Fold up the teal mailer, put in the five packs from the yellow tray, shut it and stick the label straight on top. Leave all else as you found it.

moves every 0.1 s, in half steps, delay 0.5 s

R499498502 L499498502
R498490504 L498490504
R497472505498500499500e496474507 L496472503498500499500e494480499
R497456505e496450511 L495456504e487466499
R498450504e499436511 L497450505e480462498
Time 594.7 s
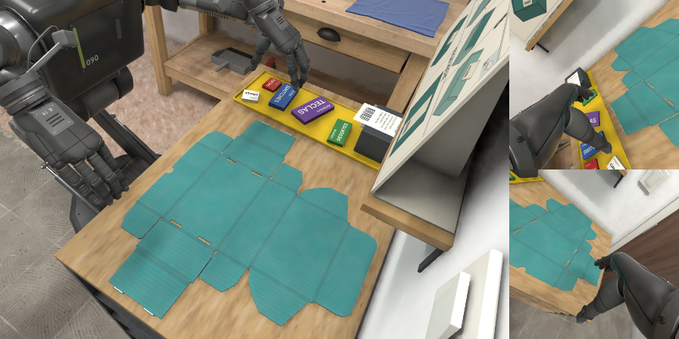C551 R438613336500600500585500447096t515488623i521606624m504606625r487607622l472604602e339558335 L517614411500600500415500553096t515512623i521394624m504394625r487393622l472396602e512614484

R499464502e503442506 L500466504e482474499
R503482499502500501500e505462503 L504484500502500501500e488486498
L505500498
L503504499
hold
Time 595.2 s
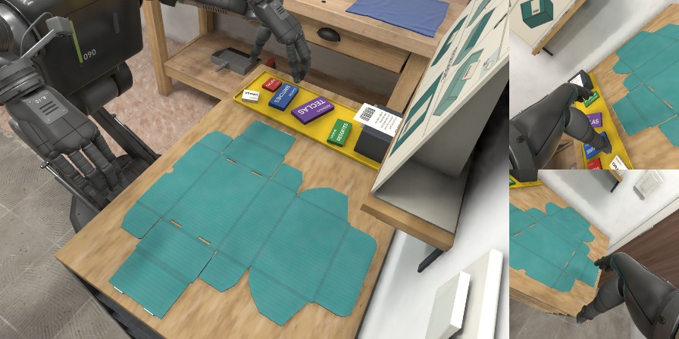C551 R437606337501600500585499447096t515488623i521606624m504606625r487607622l472604602e338550337 L516606411500600499415501553096t515512623i521394624m504394625r487393622l472396602e510608484

hold
R498496504
B500499500
B497491501
B492478501
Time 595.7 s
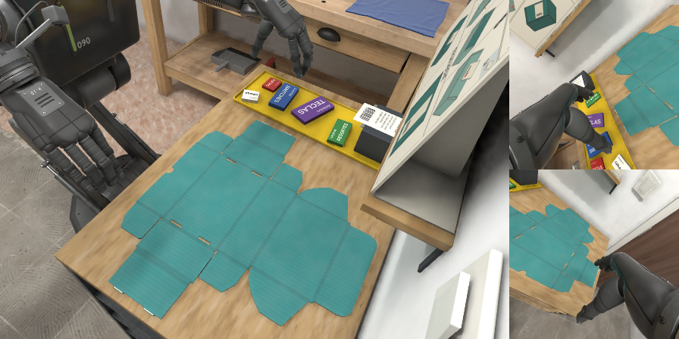C551 R438605336500600501585500447096t515488623i521606624m504606625r487607622l472604602e339545337 L517605411500600500415500553096t515512623i521394624m504394625r487393622l472396602e509606484

B487464502
B483453503
B480446504
B479444503
B480446503
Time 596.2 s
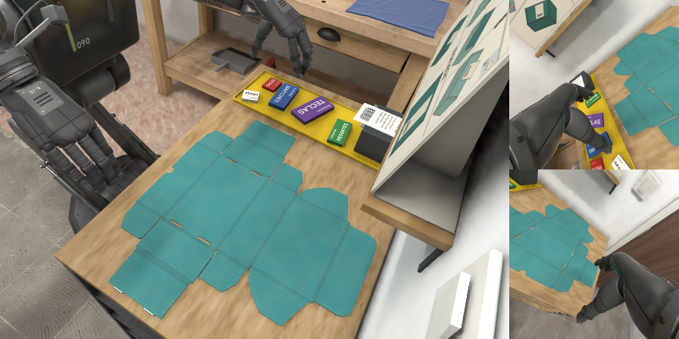C551 R436604335499600500585500447096t515488623i521606624m504606625r487607622l472604602e336545335 L515605410499600500415500553096t515512623i521394624m504394625r487393622l472396602e506606481

B484454503
B487464503
B492479501
hold
hold
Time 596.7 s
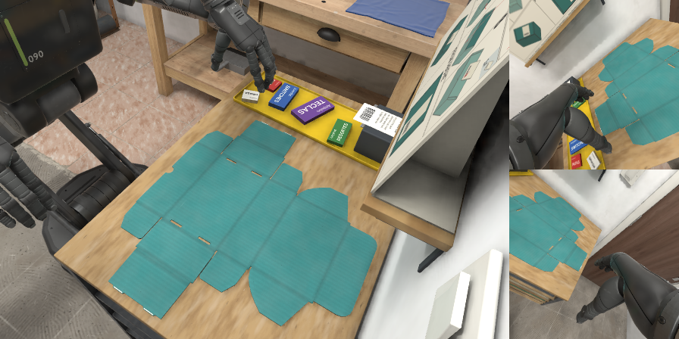C551 R413604317500600501585500448096t515488623i521606624m504606625r487607622l472604602e315545317 L491605392500600500414500552096t515512623i521394624m504394625r487393622l472396602e483606465

hold
hold
hold
hold
hold
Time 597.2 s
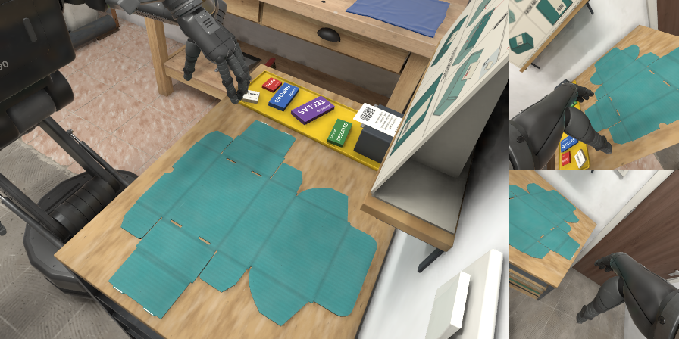C551 R406604310500600500586500448096t515488623i521606624m504606625r487607622l472604602e308544310 L483605387500600500414500551096t515512623i521394624m504394625r487393622l472396602e474607460

hold
hold
hold
hold
R498496499
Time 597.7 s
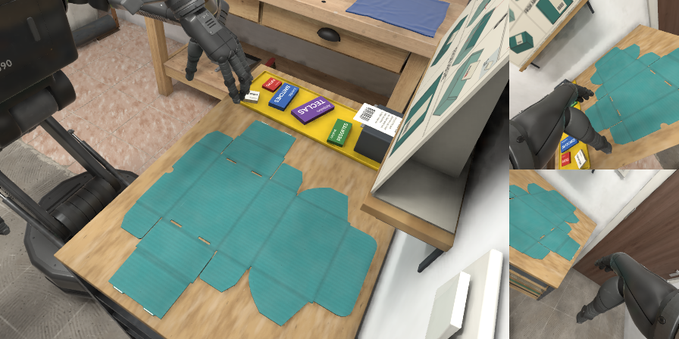C551 R406604310500600501586500448096t515488623i521606624m504606625r487607622l472604602e307545310 L484605387500600500414500551096t515512623i521394624m504394625r487393622l472396602e475606459

R499494493502502496500
R501490482502504492500
R502484471502504488500
R503480458503506486500e477530492
R500480445505508482500e474540490
R500482434507510479500e471552486
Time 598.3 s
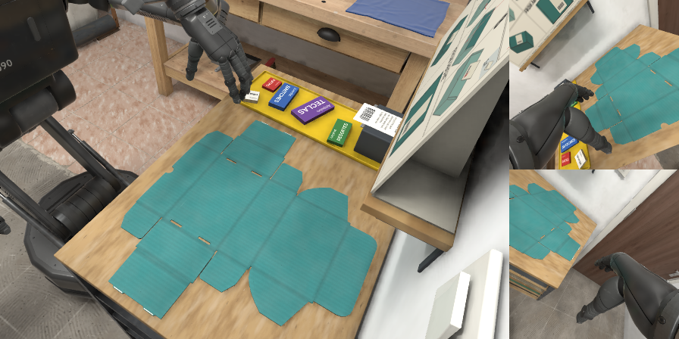C551 R406604310500600501586500448096t515488623i521606624m504606625r487607622l472604602e307546310 L484605387500600500414500551096t515512623i521394624m504394625r487393622l472396602e475606459

R499484424509510475500e468566483
R498490417507510474500
R498500412508510473500
R502512410510510474500
R510524412510510474500
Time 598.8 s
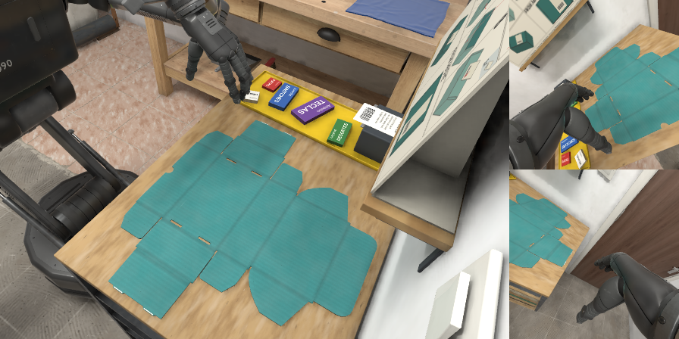C551 R407601300513599504582492444096t515488623i521606624m504606625r487607622l472604602e301555307 L484605387500600500414500551096t515512623i521394624m504394625r487393622l472396602e475606459

R519538417509508475500e513604477
R534550425509504475500
R553562438508500477500e549614477
R569572454508498482500e566602479
R591574472504494484500e583594482
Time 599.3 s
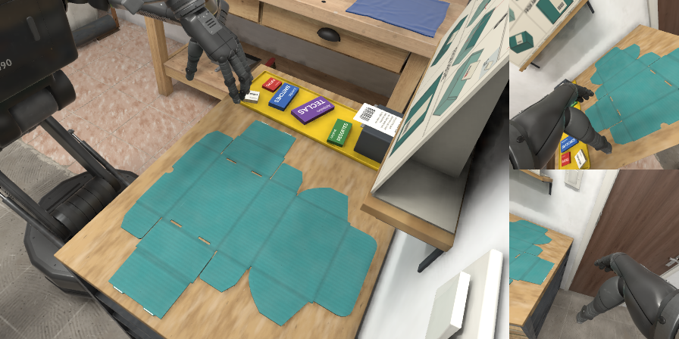C551 R408601277536593511573479436096t515488623i521606624m504606625r487607622l472604602e297578302 L484605387500600500414500551096t515512623i521394624m504394625r487393622l472396602e475606459

R610570495500490488500e597580485
R627568515498486492500e611568490
R638560535494482494500e621554496
R647550552489480496500e627540502
R648540568485480498500e629524507
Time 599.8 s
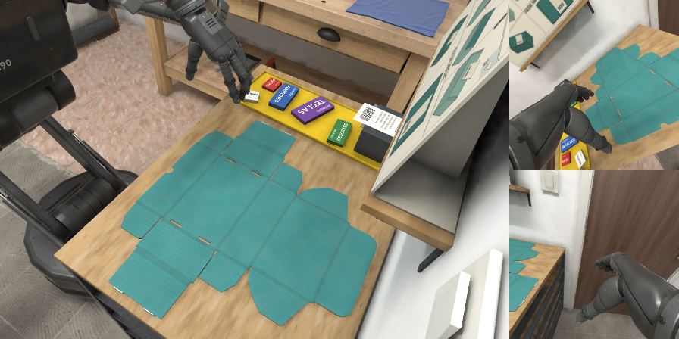C551 R421616261553583518568471433096t515488623i521606624m504606625r487607622l472604602e310605296 L484605387500600500414500551096t515512623i521394624m504394625r487393622l472396602e475606459

R646530578481478501500e629510514
R636520584477478504500e624498520
R627510588473478503500e618488526
R614502588471478502500e609480530
R600494583471480502500e599474532
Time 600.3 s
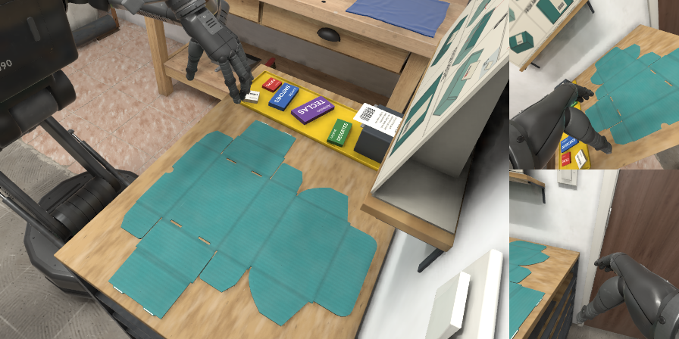C551 R455632267554581523576465445096t515488623i521606624m504606625r487607622l472604602e341618295 L484605387500600500414500551096t515512623i521394624m504394625r487393622l472396602e475606459

R587492578472482505500e589470533
R576488569473484503500e577470534
R561482559474486502500e565470531
R550482550477488501500e553474529
R537484541481492501500e541478525
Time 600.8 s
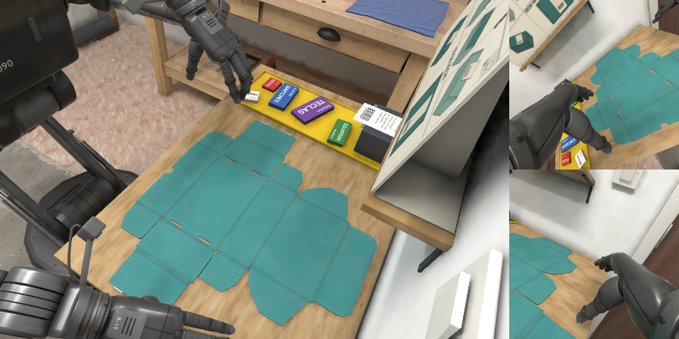C551 R488637288547587516586459470096t515488623i521606624m504606625r487607622l472604602e370614301 L484605387500600500414500551096t515512623i521394624m504394625r487393622l472396602e475606459

R525488530486494501500e531484519
R514490519491496500500
R505494507
hold
hold
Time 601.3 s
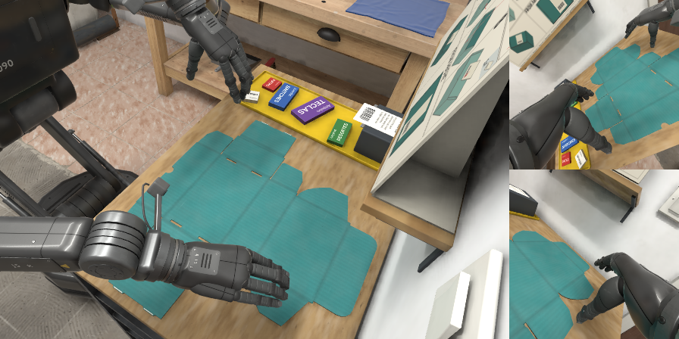C551 R506634302543590502590457491096t515488623i521606624m504606625r487607622l472604602e386607308 L484605387500600500414500551096t515512623i521394624m504394625r487393622l472396602e475606459

hold
hold
hold
R496496503
hold
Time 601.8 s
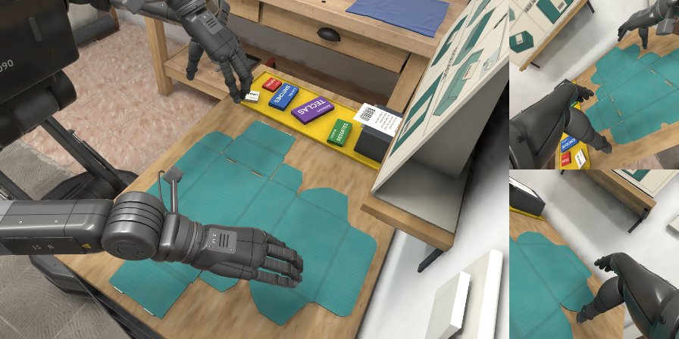C551 R509633305543590498590457495096t515488623i521606624m504606625r487607622l472604602e388606310 L484605387500600500414500551096t515512623i521394624m504394625r487393622l472396602e475606459

R495496502
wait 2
L503500499498502499500m500501500r500501500
L528514486494508494500t500494501i500506501m500506500r500506500l500504502e502492529
L558532470490514490500t500489501i500511501m500512500r500512500l500509504e504496543
L575542464487518486500t500489501i500512501m500512500r500512500e499512538
L578544463485520485500t500488500i500512500m500512500r500512500e494530524
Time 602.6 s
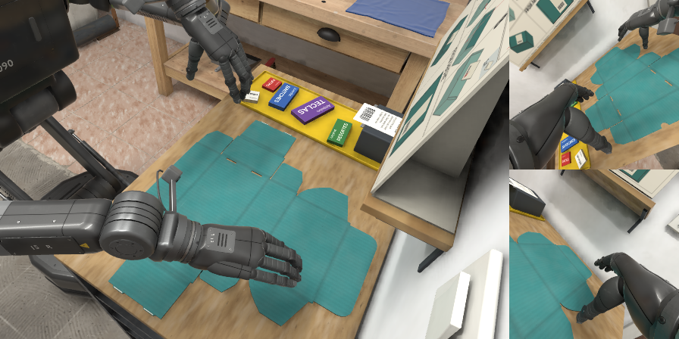C551 R508633305543590498590457495096t515488623i521606624m504606625r487607622l472604602e388606309 L484605387500600500414500551096t515512623i521394624m504394625r487393622l472396602e475606459

L576542462485520485500t500488500i500511500m500512500r500512500l501505503e491534516
L576544462484520484500t500488500i500511500m500512500r500512500l501510503e491534511
L576544462484518484500t500487500i500511500m500512500r500512500l501514503
L578544463484518484500t500494500i500507500m500507500r500507500l500512501
R499496502 L576542462485520485500t500492500m500502500r500505500l500507500
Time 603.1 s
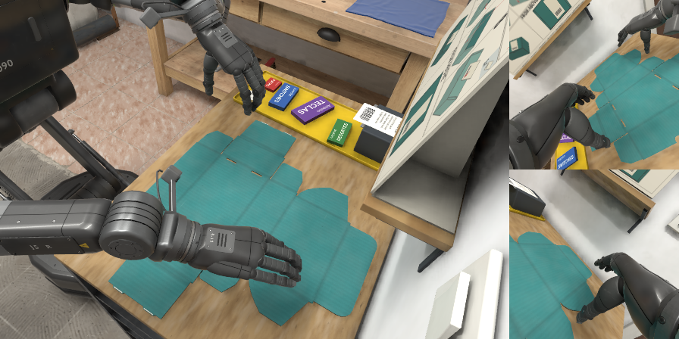C551 R508633306543590498590457495096t515488623i521606624m504606625r487607622l472604602e388606309 L496612380506600493420509560080t515501624i521406626m504406625r488405622l472404606e475608466

L576544462484520484500t500501500i500502500m500502500r500502500l499500500
L576544462484520484500t500497500i500504500m500504500r500503500l500503500
L576546462484520484500t500495499m500502499
L575542464485518485500t501481497i500510499m500505499
L571540466485516485500t500499500i500501500m500501500
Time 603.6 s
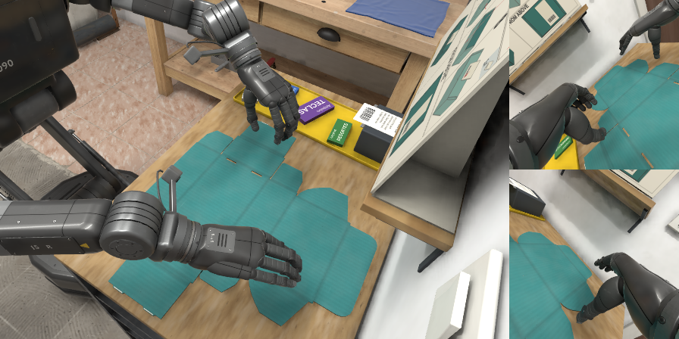C551 R508633305543590498590457495096t515488623i521606624m504606625r487607622l472604602e388606309 L516623370516596479433526570048t515485624i521422626m504422625r488422622l473419609e473615466

L547524478490510490500
L518508492494504494500
L500496500i500498500
Lt500501500
hold
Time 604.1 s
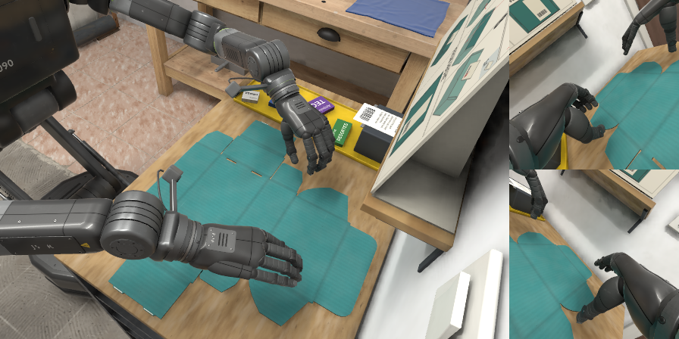C551 R509633306543590498590457495096t515488623i521606624m504606625r487607622l472604602e388606309 L535634360522591464450542576031t516474623i521429625m504426625r488425622l473423609e471618458

hold
hold
L494496499
hold
hold
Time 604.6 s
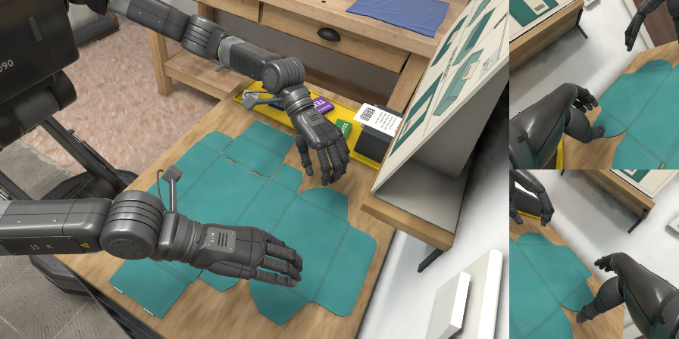C551 R508633306543590498590457495096t515488623i521606624m504606625r487607622l472604602e388606309 L540636358524589460454546576040t515481624i521426625m504426625r488425622l473423609e471619456

hold
R512530500t500502501i500498501m500497500r500497500l500498501 L496524500
R524560497t500508501i500492501m500492500r500492500l500494503 L494548499
R521560500m500499500r500494500l500496502 L494550499
R509530500t500511502i500494501m500496500r500493500l500495503 L496528500
R499508502t500502500i500499500m500498500r500498500l500503498 L496508503
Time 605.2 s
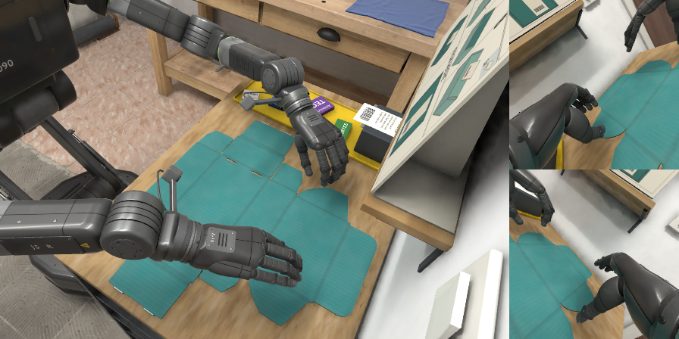C551 R508633306543590498590457495096t515488623i521606624m504606625r487607622l472604602e388606309 L539636357524589460454546576040t515481624i521426625m504426625r488425622l473423609e471619456

Rt500503500i500497500m500495500r500495500l500499500
Rm500495500r500497500l500499500 L497498501
R497498501t500501500i500500499m500499500l500496503
Rt500515501i500493501m500496500
Rt500503500i500499500m500499500 L497498501
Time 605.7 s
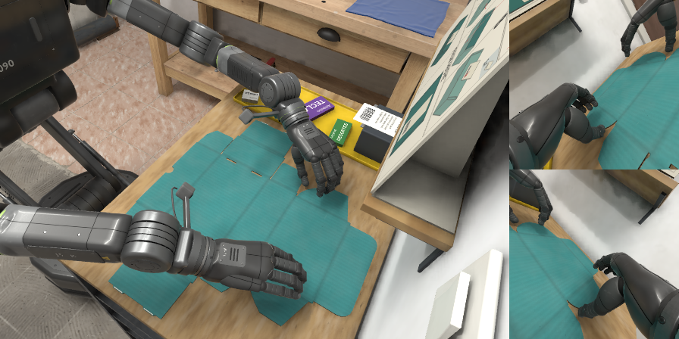C551 R512644305543590498590457495085t515499625i521597626m504600625r488598622l472599605e392610314 L539645357524589460454547576040t515481624i521426625m504426625r488425622l473423609e469623456

R496500503t500510500i500494501m500496500 L497500501
R496504503t500492499i500503499m500499500 L496504503
R497506501 L497506501
R497504501 L499504502
R497504501 L499504502
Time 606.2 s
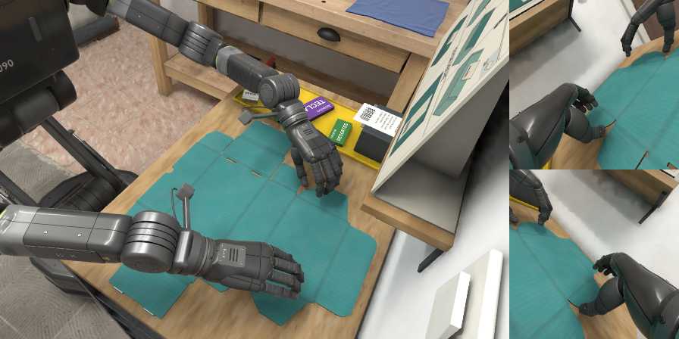C551 R512644305543590498590457495073t515505625i521592626m504596625r488595622l472596606e392610314 L539645357524589460454546576040t515481624i521426625m504426625r488425622l473423609e469623456

R497498501t500497500 L497496501
Rt500496500
L498496499
Rt500496499
hold
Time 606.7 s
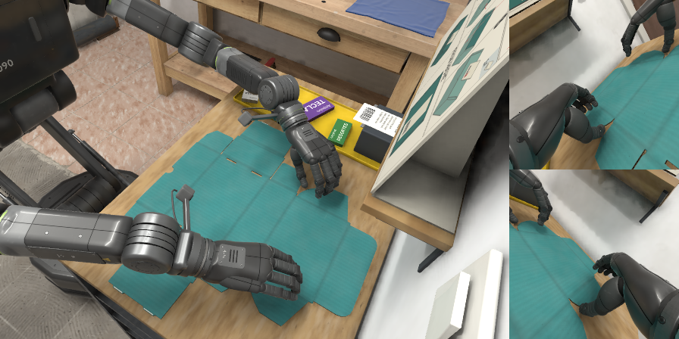C551 R512645305543590498590457495077t515502625i521594625m504594625r488595622l472596607e392611315 L539647357524588460454547576039t516480624i521426625m504426625r488425622l473423609e469623456

hold
R498500512t499496499 L490498492
R498500524 L483498486
R489500524t500497500 L474498490
R474500518 L467498502t500501501
R455500516t502498500 L454500513
R439500519 L440500517
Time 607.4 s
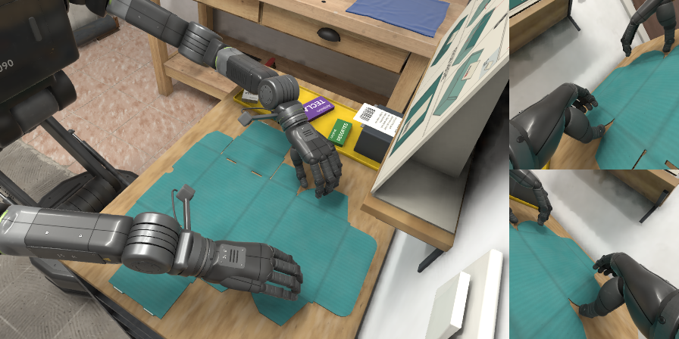C551 R512645305543590498590457495079t514499624i521594625m504594625r488595622l472596607e392611315 L538646357524589460454546576039t515480624i521426625m504426625r488425622l473423609e469623455

R430500519t502497500 L433500518t500503500
R433502518500500500500t502497500 L435500519
R446502516 L448500515t501504500
R461502513 L464498512
R480502507 L481500505t501504500
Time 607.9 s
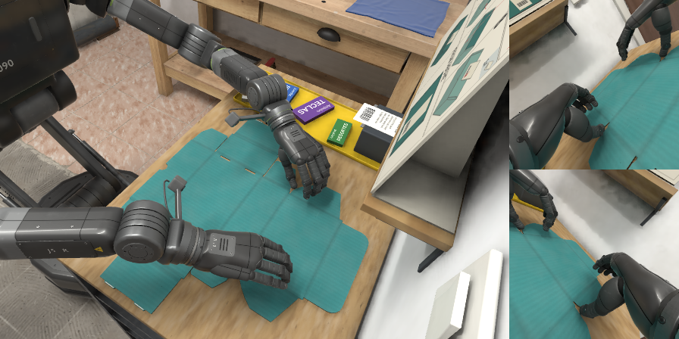C551 R505645310543590498590457495080t514499624i521594625m504594625r488595622l472596607e384614309 L529646357524588460454547576038t514479625i521426625m504426625r488425622l473423609e467628461

R491498500 L494496503t501504500
R494480490e498482492 L505480507
R492464482 L512462516t501504501
R493464484t500499500 L510464515t501500500
R494484494t499502500 Lt500498500
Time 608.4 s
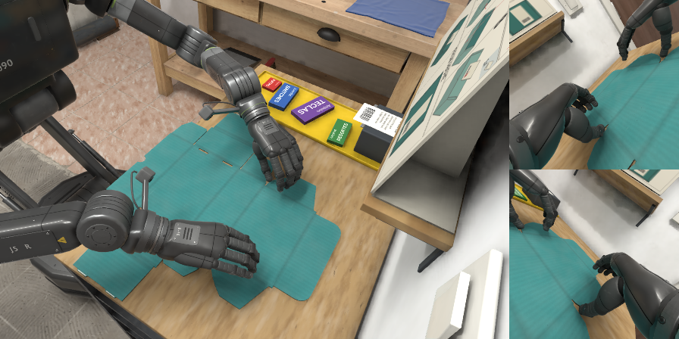C551 R494644314543590498590457495079t515500625i521594625m504594625r488595622l472596607e374617304 L518646361524588460454547576039t515480624i521426625m504426625r488425622l473423609e465633468

L499496502
hold
hold
R499496502 Lt500499500
hold
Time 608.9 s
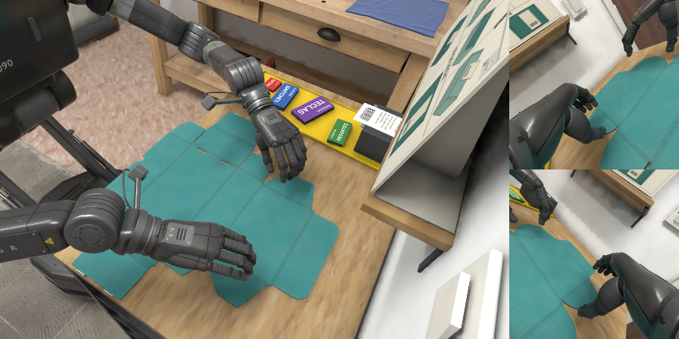C551 R492640311543590498590457495082t516497624i521594625m504594625r488595622l472596607e372614302 L519641363524589460454546576042t516483624i521426625m504426625r488425622l473423609e466630470

R501496503 L499496502
hold
hold
L499498502
hold
hold
